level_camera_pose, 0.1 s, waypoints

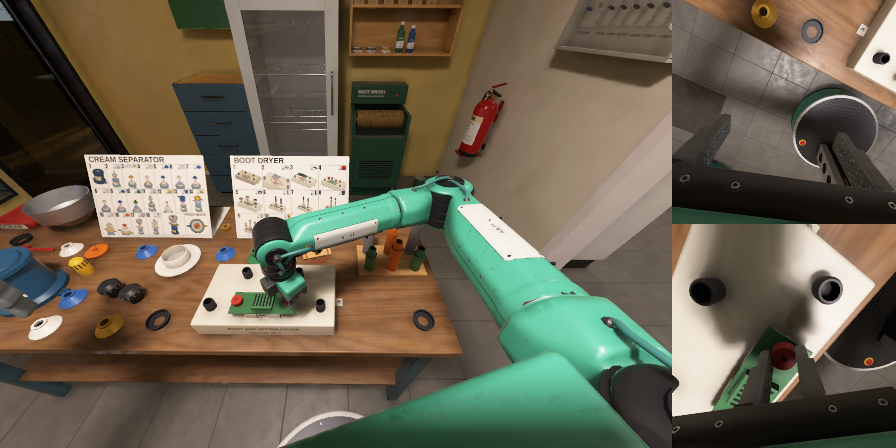R -116 512 287, 0 100 0, 69 0 -72, 25. L -500 301 140, 0 100 0, 97 0 26, 110. Base. Head -15 42. Camera 617, 0 67 74, 100 0 0
R471628322500600500569500428025 L375575285500600500597500526110 B500500500 E500500

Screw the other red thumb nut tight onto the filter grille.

R471628322500600500544500410014 B501500500 E504500
